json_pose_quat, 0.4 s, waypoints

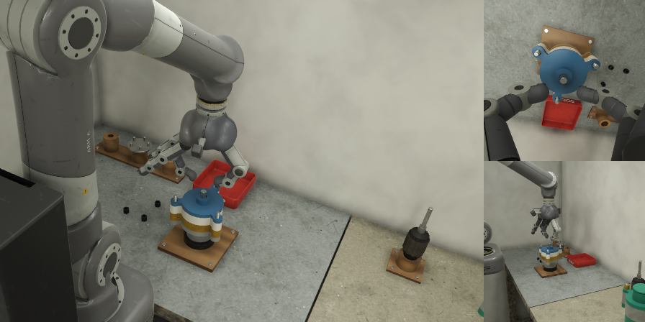R 400 -56 182, -1 0 -100, -18 98 0, 37, tips 0 -33 158, 30 125 157, 0 27 160, -30 125 157. Camera -376 -415 853, 77 28 -58, 41 -90 11
{"arm": {"position": [0.400, -0.056, 0.182], "rotation": [0.003, 0.089, -0.996, -0.002], "gripper": 0.037, "thumb": [0.000, -0.033, 0.158], "index": [0.030, 0.125, 0.157], "middle": [0.000, 0.027, 0.160], "ring": [-0.030, 0.125, 0.157]}}

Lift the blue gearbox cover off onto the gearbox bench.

{"arm": {"position": [0.400, -0.056, 0.176], "rotation": [0.002, 0.090, -0.996, 0.000], "gripper": 0.026, "thumb": [0.000, -0.029, 0.158], "index": [0.030, 0.124, 0.157], "middle": [0.000, 0.027, 0.161]}}
